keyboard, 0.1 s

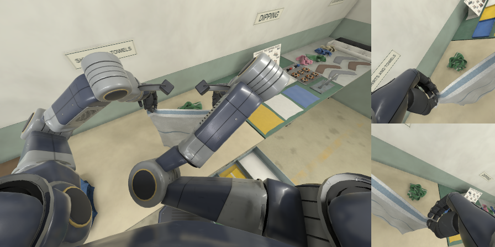R 118 347 316, 0 100 0, -6 0 100, 1, tips 16 40 123, 21 57 126, 4 55 125, -13 51 122, -28 52 109. L -123 347 315, 0 100 0, -5 0 -100, 0, tips 13 -41 122, 21 -55 125, 4 -56 125, -12 -51 122, -28 -53 109. Base. Head 0 54. Camera 1651, 0 81 58, 100 0 0

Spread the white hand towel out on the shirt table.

R> x1 B -17 3 3.4
